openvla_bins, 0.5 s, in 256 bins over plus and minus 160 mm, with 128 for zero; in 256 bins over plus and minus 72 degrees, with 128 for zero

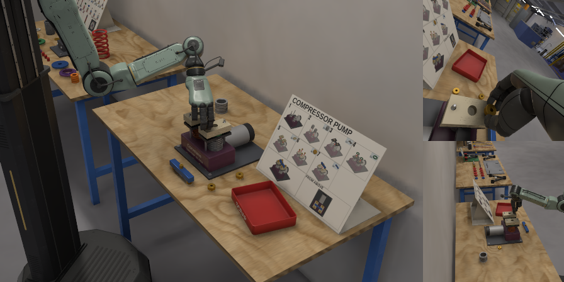R -23 -63 1800, 0 84 54, 15 53 -83, 19, tips 19 37 148, 31 76 149, 8 73 148, -13 48 74. Base. Camera 1103, -1 -84 -54

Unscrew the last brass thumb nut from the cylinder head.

128 128 128 127 72 92 8 128 129 127 128 128 128 128 128 128 128 129 124 128 128 128
